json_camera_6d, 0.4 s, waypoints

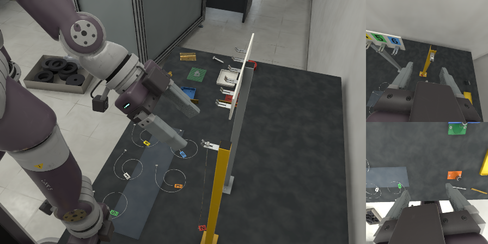R -190 281 688, -1 68 74, -15 73 -67, 94. L 2 7 547, 71 62 34, -31 70 -64, 71. Camera 880, 0 -67 -74
{"right": {"position": [-0.190, 0.281, 0.688], "rotation": [0.988, 0.116, -0.098, -0.152, 0.728, -0.668], "gripper": 0.094}, "left": {"position": [0.002, 0.007, 0.547], "rotation": [0.638, -0.350, -0.686, -0.305, 0.703, -0.643], "gripper": 0.071}}

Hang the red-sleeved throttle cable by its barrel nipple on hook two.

{"right": {"position": [-0.191, 0.281, 0.688], "rotation": [0.988, 0.115, -0.099, -0.152, 0.728, -0.668], "gripper": 0.094}, "left": {"position": [0.007, 0.009, 0.544], "rotation": [0.637, -0.351, -0.686, -0.310, 0.698, -0.645], "gripper": 0.045}}
